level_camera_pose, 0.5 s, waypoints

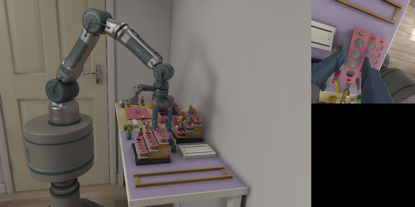R 12 389 971, -11 99 -3, -97 -11 -20, 47. Base. Camera 1305, 1 28 96, 100 -3 0
R503597493489599497403489480047 B500500500

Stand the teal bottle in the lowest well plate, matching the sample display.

R475597523495600499402495480030
